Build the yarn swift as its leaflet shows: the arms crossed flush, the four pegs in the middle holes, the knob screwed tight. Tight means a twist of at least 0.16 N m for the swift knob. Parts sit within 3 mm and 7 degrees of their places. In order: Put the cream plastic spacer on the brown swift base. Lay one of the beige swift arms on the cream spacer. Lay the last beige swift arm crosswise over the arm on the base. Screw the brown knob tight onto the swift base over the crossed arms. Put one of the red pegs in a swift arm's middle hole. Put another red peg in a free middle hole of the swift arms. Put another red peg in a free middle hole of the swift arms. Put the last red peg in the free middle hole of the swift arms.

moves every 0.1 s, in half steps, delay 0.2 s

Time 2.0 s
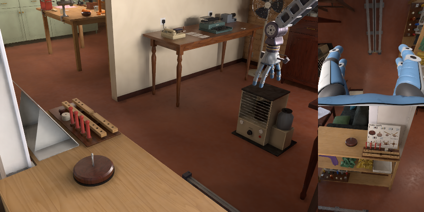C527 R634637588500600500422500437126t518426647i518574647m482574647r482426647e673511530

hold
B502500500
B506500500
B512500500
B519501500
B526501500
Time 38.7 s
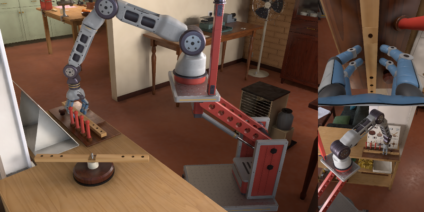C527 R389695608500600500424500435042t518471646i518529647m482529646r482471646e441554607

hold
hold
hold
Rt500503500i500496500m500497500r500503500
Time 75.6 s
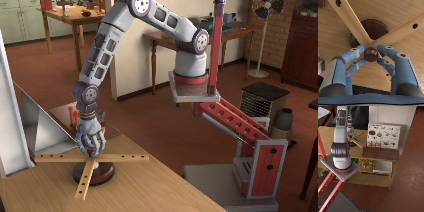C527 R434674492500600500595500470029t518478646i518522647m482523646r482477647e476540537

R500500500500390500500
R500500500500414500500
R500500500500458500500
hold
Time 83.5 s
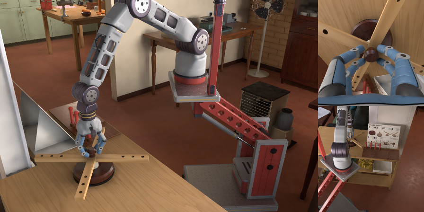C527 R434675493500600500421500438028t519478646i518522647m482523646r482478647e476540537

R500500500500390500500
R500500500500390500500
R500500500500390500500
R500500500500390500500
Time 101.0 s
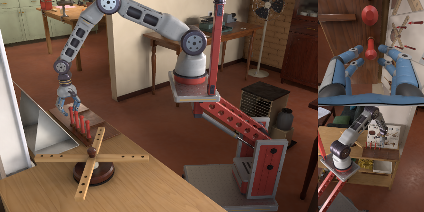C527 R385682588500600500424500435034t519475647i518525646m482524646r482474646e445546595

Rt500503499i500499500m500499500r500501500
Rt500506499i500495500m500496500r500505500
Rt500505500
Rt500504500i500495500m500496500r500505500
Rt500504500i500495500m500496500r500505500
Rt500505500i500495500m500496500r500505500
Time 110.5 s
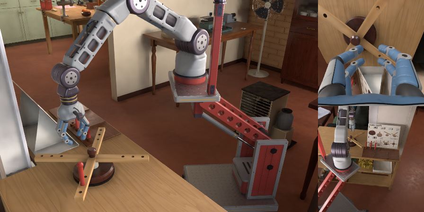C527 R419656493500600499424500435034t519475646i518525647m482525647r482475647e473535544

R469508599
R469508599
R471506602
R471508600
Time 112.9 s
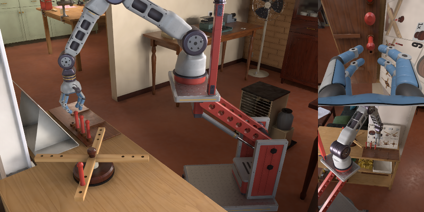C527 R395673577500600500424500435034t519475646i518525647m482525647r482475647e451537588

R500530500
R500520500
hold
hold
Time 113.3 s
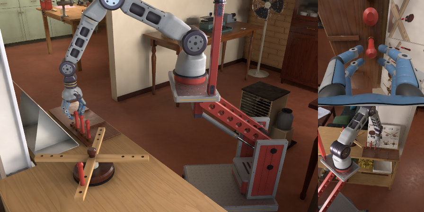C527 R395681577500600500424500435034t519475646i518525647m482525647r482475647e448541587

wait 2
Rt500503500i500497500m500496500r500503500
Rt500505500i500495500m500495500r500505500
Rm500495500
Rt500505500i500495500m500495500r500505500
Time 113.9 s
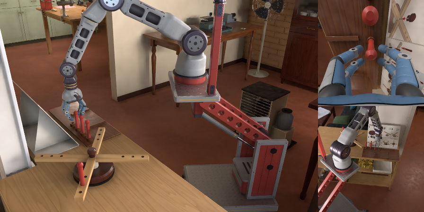C527 R395681577500600500424500435031t519476646i518524647m482523647r482476646e448542587

Rt500505500i500495500m500495500r500505500
Rt500505500i500495500m500495500r500505500
Rt500505500i500495500m500495500r500505500
Rt500505500i500495500m500495500r500505500
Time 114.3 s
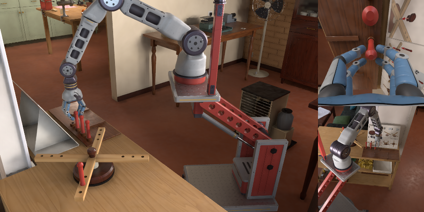C527 R395681577500600500424500435019t519483646i518518647m482517647r482482647e448541587

Rt500502500i500499500m500495500r500505500
Rt500499500m500495500r500505500
Rm500495500r500505500
R500498500m500495500r500505500
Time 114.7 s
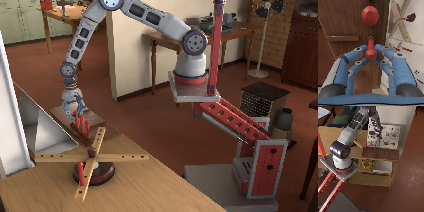C527 R395681577500600500424500435014t519486647i518516647m482512647r482488647e448541587

R500486500m500495500r500505500
R500472500t500501500m500498500r500503500
R498466500t500506498i500492497m500494497r500506497
R498468500t500511496i500485495m500488494r500512494
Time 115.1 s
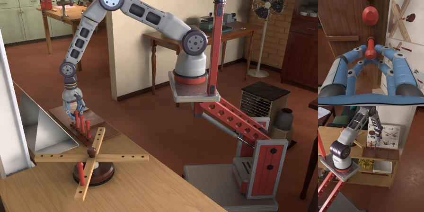C527 R395679577500600500424500435016t519484647i518516647m482507647r482492647e449539587

R500480500t500513494i500482492m500484491r500516491
Rt500512495i500483493r500515492
Ri500483493
hold
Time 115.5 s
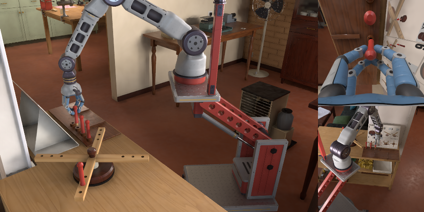C527 R395673577500600500424500435011t519487646i518514646m482505646r482494646e451536588

R500496500
R500476500
R502450498
R507424493
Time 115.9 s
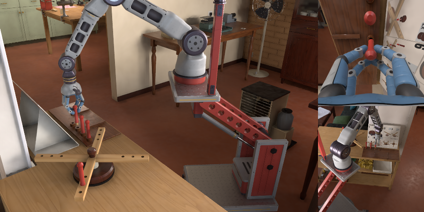C527 R395672577500600500424500435011t519487646i518514646m482505646r482494646e452535588

R514410485
R527412473
R543426458
R557454442
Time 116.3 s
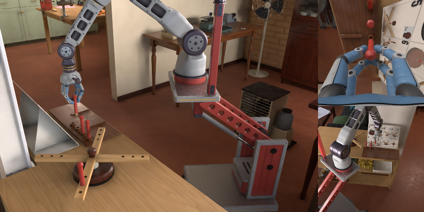C527 R398654574500600500424500435011t519487646i518514646m482505646r482494646e461523587

R566480431
R570496425
R572500425
R572504425
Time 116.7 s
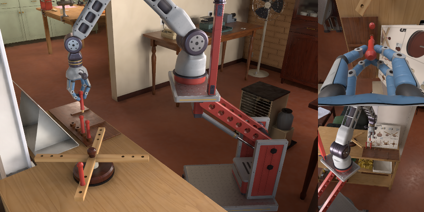C527 R412648559499600500424500435011t519487646i518514646m482505646r482494646e471515580

R572504425
R572506425
R572508427
R572510427
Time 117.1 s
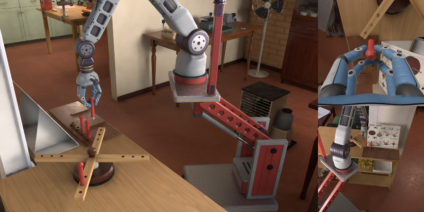C527 R428649543500600500424500435011t519487646i518514646m482505646r482494646e479512570

R570510425
R570510425
R572510427
R572510427
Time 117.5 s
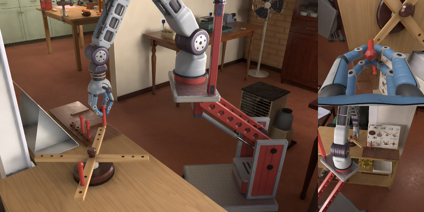C527 R443651527500600500424500435011t519487646i518514646m482505646r482494646e486511561

R572510427
R572510425
R570510425
R568514429
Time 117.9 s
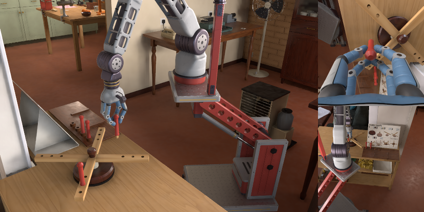C527 R459653511500600500424500435011t519487646i518514646m482505646r482494646e494512550

R563518436
R543526454
R523532476
R509524493
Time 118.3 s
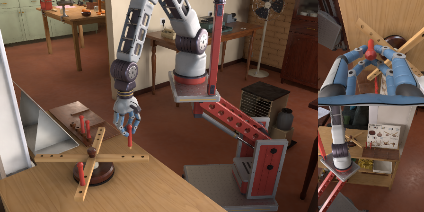C527 R472657497500600500424500435011t519487646i518514646m482505646r482494646e500516541

hold
R500500500
hold
hold
R500504498
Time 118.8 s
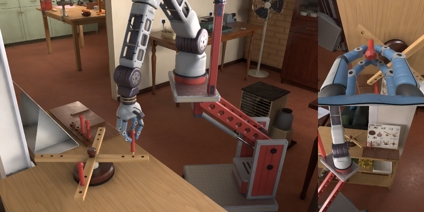C527 R473660496500600500424500435011t519487646i518514646m482505646r482494646e500518539

R498510496
R498518498
R500522500
R500524500
R500524500
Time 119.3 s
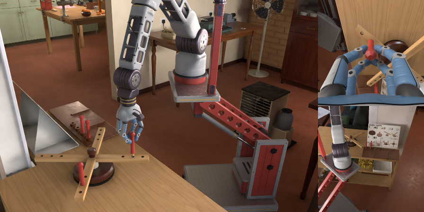C527 R473663496500600500424500435011t519487646i518514646m482505646r482494646e498520537

R500514500
R500504500
hold
hold
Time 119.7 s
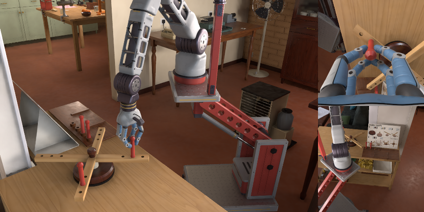C527 R473667496500600500424500435011t519487646i518514646m482505646r482494646e497522536

Rt500506498i500491497m500492497r500508497
Rt500499500i500499500m500499500r500501500
Ri500501500m500501500r500499500
hold
Rt500500499i500501499m500501499r500499499
Rt500499500i500501500
Rt500495500i500505500m500505500r500495500
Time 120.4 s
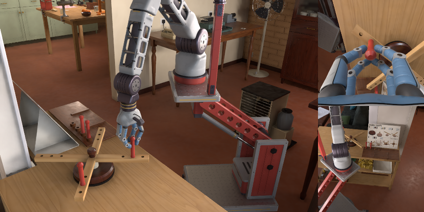C527 R473667496500600500424500435015t519485646i518516646m482507646r482492646e497522536

Rt500491500i500508500m500512500r500488500
Rt500489500i500510500m500516501r500484501
Rt500493500i500507500m500514501
Rt500498500i500503500
R493492507t500501500
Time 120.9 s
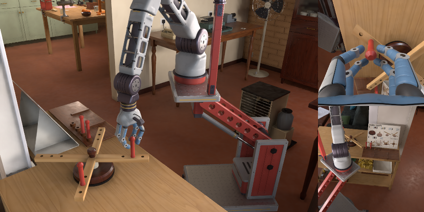C527 R473667496500600500424500435033t519475646i518524646m482519646r482480646e497522536

R482478520i500499500
R462476540r500499500
R443488560
R432498573
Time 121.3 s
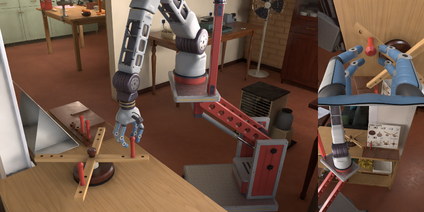C527 R470664499500600500424500435035t519475646i518525647m482525647r482476647e496519540

R429498577
R429500579
R427500577
R428500575
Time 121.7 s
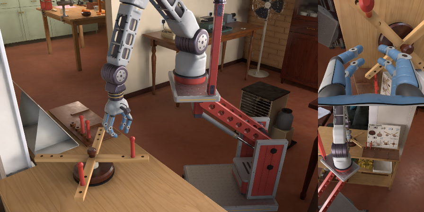C527 R455663515500600499424500435034t519475646i518525646m482525647r482475647e486518550

R428500575
R427500577
R425500577
R426500575
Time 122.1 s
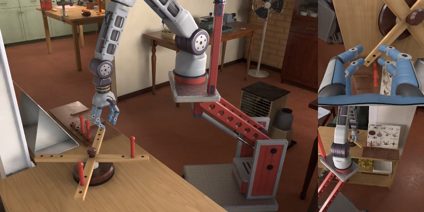C527 R439663531500600499424500435034t519475646i518525646m482525647r482475647e476519560

R426500573
R426500573
R424502572
R426504571
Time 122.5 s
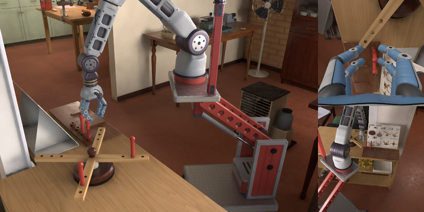C527 R423663548500600500424500435034t519475646i518525646m482525647r482475647e468521571

R428506569
R444516554
R466528533
R485526512
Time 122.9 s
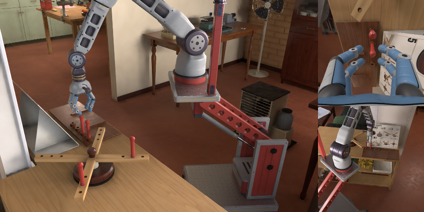C527 R408664563500600500424500435034t519475646i518525646m482525647r482475647e460526580

R496512504
hold
hold
hold
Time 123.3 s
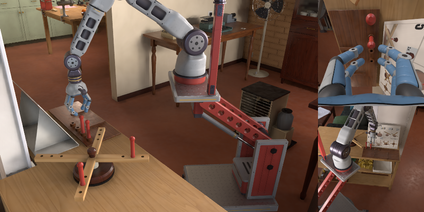C527 R405668566500600500424500435034t519475646i518525646m482525647r482475647e458529581

R498508500
R498518500
R500530500
R502540498
R500544498
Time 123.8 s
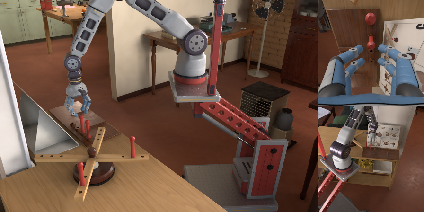C527 R404671566500600500424500435034t519475646i518525646m482525647r482475647e456532580

R500540500
R500530502
R500520500
hold
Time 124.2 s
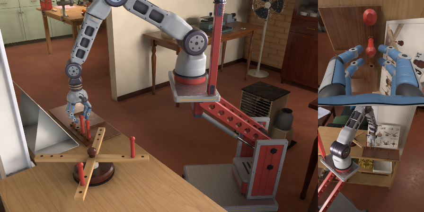C527 R404679565500600500424500435034t519475646i518525646m482525647r482475647e452538579

hold
hold
hold
Rt500503500i500497500m500496500r500503500
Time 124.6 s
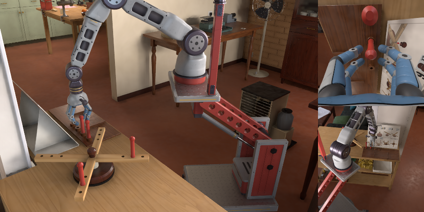C527 R404681565500600500424500435034t519475646i518525646m482525647r482475647e452538579

Rt500505500i500495500m500495500r500505500
Rm500495500
Rt500504500i500495500m500495500r500505500
Rt500504500i500495500m500495500r500505500
Rt500504500i500495500m500495500r500505500
Rt500504500i500495500m500495500r500505500
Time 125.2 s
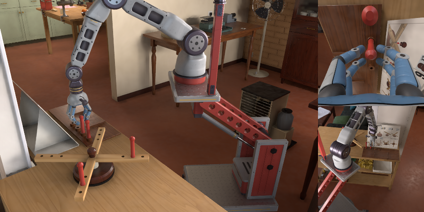C527 R404681565500600500424500435023t519480646i518519646m482519647r482481647e452538579

Rt500504500i500495500m500495500r500505500
Rt500504500i500495500m500495500r500505500
Rt500499500i500500499m500494500r500505500
Rt500499500m500494500r500505500
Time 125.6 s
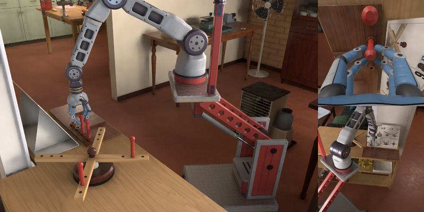C527 R404681565500600500424500435014t519484647i518515647m482513647r482486647e452538579

R500498500m500494500r500505500
R500486500m500495500r500505500
R500472500t500502499m500498499r500502499
R500466500t500506498i500493498m500492496r500507496
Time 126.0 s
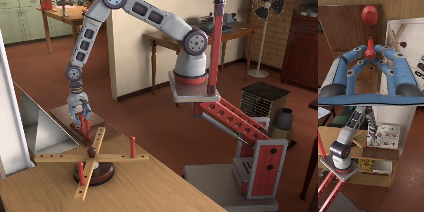C527 R404681565500600500424500435016t519483647i518515646m482507647r482492647e452537579

R500468500t500511496i500487495m500486492r500513493
R500480500t500499500i500502501m500498500r500503500
Rt500502499i500497499m500494498r500505498
Rt500506498i500491497m500489495r500511495
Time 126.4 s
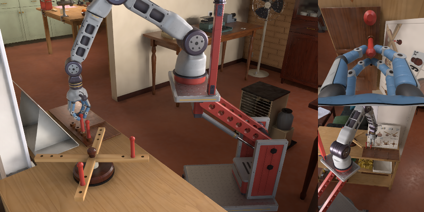C527 R404674565500600500424500435010t519487646i518513645m482505646r482494646e455533580

Rt500511496i500485494m500483491r500516492
hold
R500494500i500486494m500483492r500516492
R500486500t500507497i500488495m500486493r500514494
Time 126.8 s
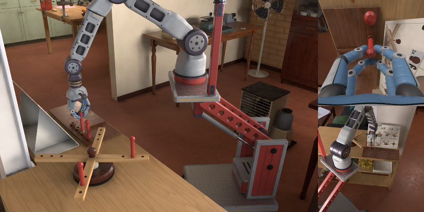C527 R404674565500600500424500435009t519487646i518513645m482505646r482494646e455533580

R500482500t500502500i500496499m500490496r500509497
R500486500t500501500i500499500m500488495r500511495
R500492500t500495503i500507504m500499500r500501500
Rt500499502i500503503m500499500r500502500
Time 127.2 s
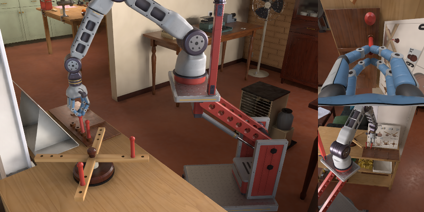C527 R404671565500600500424500435000t519492644i518506643m482505647r482494646e456531580

Rt500501502i500501503
Ri500497501
Rt500505500i500496500
Rt500501499i500498499m500496498r500504498
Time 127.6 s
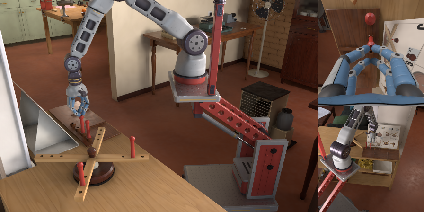C527 R404670565500600500424500435001t519492647i518509647m482506647r482493647e457531580

Rt500505498i500492497m500489496r500511496
Ri500493496m500490495
Rt500498500i500501499m500499498r500501498
Rt500487500i500512500m500512499r500488499
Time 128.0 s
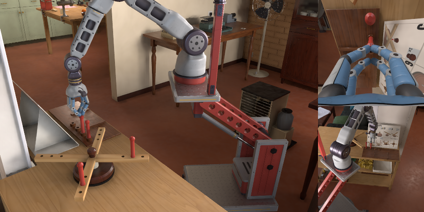C527 R404670565500600500424500435000t519494646i518506646m482505647r482494647e457531580

Rt500484501i500518501m500519500r500482500
Rt500485500r500483500
hold
Rt500496500r500495500
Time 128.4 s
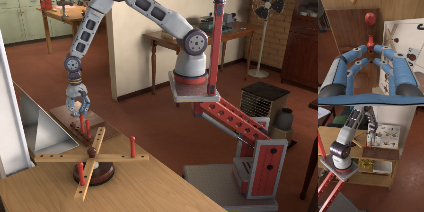C527 R404670565500600500424500435026t519479647i518521646m482520647r482480647e457531580

Ri500502500
R500502500
R500514500
R500526500
R500532500
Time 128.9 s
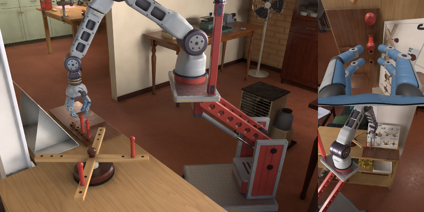C527 R404671565500600500424500435034t519475647i518525647m482525647r482475647e456532580

R500530500
R500530500
R500524500
R500520500
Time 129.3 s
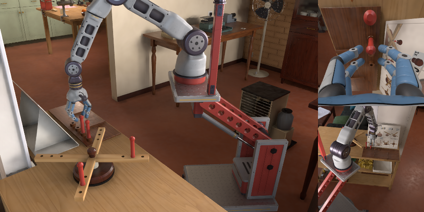C527 R404677565500600500424500435034t519475647i518525647m482525647r482475647e453536579

R500514500
hold
hold
Rt500501500i500499500m500498500r500501500
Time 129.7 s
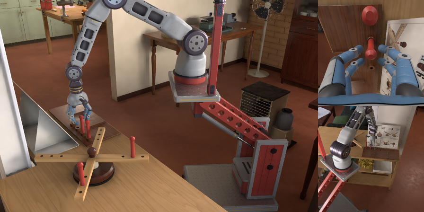C527 R404681565500600500424500435034t519475647i518525647m482525647r482475647e452538579

Rt500504500i500496500m500495500r500504500
Rt500505500i500495500m500494500r500505500
Rt500505500i500495500m500494500r500505500
Rt500505500i500495500m500494500r500505500
Rt500505500i500495500m500494500r500505500
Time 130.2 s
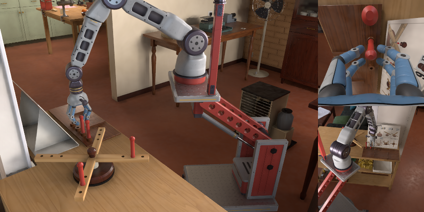C527 R404681565500600500424500435025t519480647i518521647m482520647r482479647e452538579

Rt500505500i500495500m500494500r500505500
Rt500505500i500495500m500494500r500505500
Rt500505500i500495500m500494500r500505500
Rt500501500i500499500m500494500r500505500
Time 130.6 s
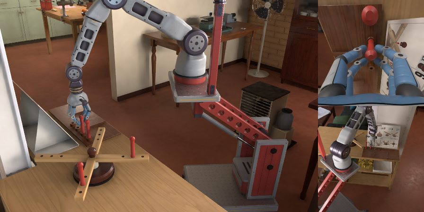C527 R404681565500600500424500435015t519485647i518516647m482513647r482485647e452538579

Rt500500499m500494499r500505500
Rm500494499r500505500
Rr500505500
Rm500498500r500505500
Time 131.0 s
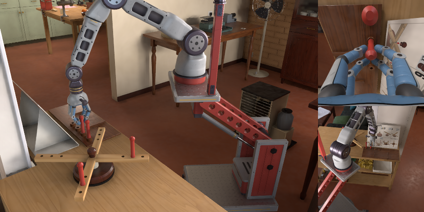C527 R404681565500600500424500435015t519485647i518516647m482506647r482490647e452538579

Rt500504498i500493497m500495497r500506497
Rt500510496i500484494m500487493r500513493
Rt500508497i500487495m500488494r500510494
Ri500489496m500490495
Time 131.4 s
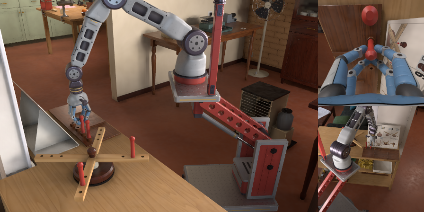C527 R404681565500600500424500435012t519486646i518514646m482505646r482493646e452538579

Rm500490495
Rt500508497i500489496m500489495r500510495
Ri500488496r500511495
R500498500t500509497i500488495
R500488500i500487495m500488495
R500474500m500488494r500512495
R500466500i500486494r500512494
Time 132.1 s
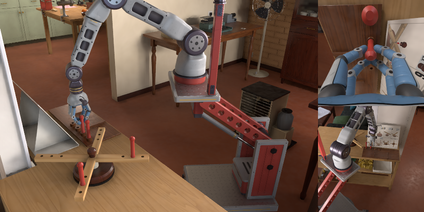C527 R404681565500600500424500435012t519486646i518514647m482504646r482493646e452538579

R500466500t500510496m500487493r500513494
R500478500i500485494
Rm500486493r500514493
hold
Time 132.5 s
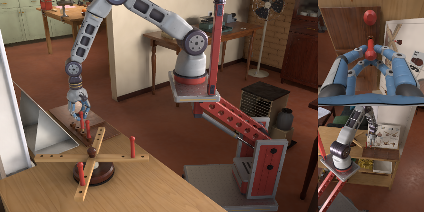C527 R404674565500600500424500435011t519486646i518514646m482504646r482493646e455533580

Rt500511496i500484494r500515493
R500498498t500511495i500483493m500485492
R499484488500506500500t500512495r500516492
R499470476500512500500i500482492m500484492
